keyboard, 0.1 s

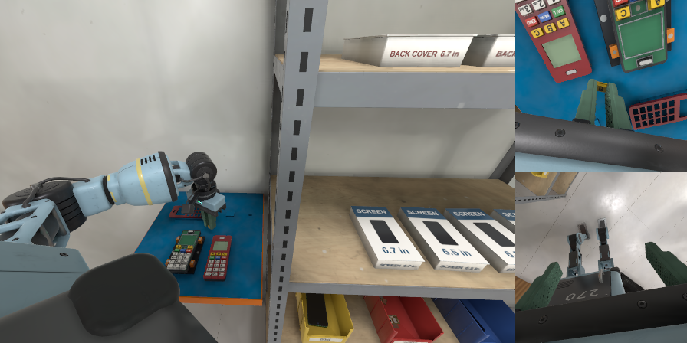R 224 189 -37, 0 100 -1, 78 0 -63, 110. L -153 489 479, -1 100 1, -85 -1 52, 13. Base. Head 39 32. Camera 547, 0 52 85, 100 0 0

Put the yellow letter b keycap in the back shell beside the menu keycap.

L> a4 s5 e10 x3
